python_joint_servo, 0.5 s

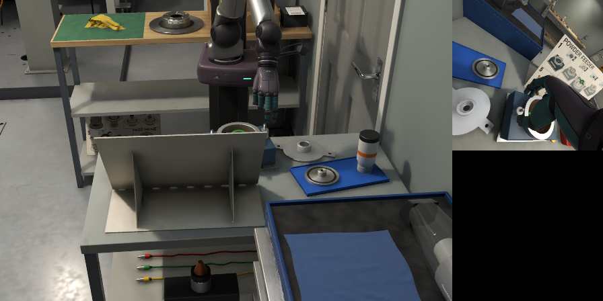R joints -28 25 -9 93 -18 28 33, 601 178 157, 0 -1 -100, 100 1 0, 51, tips 15 14 125, 24 80 125, 6 80 125, -10 41 66, -21 39 60. Torso joints 645. Base. Camera 2093 168 958, -84 -7 -53, -8 100 0
arm.servo_j([-0.482, 0.436, -0.157, 1.623, -0.309, 0.497, 0.578])
arm.gripper.move(0.051)
arm.move_thumb(0.015, 0.014, 0.125)
arm.move_index(0.024, 0.080, 0.125)
arm.move_middle(0.006, 0.080, 0.125)
arm.move_ring(-0.010, 0.041, 0.066)
arm.move_little(-0.021, 0.039, 0.060)
torso.move(0.645)
base.move(0.000, 0.000, 0.000)

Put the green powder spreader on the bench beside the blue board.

arm.servo_j([-0.020, 0.472, 0.132, 1.646, -0.069, 0.386, 0.003])
arm.gripper.move(0.052)
arm.move_ring(-0.010, 0.040, 0.065)
base.move(0.000, 0.000, 0.001)
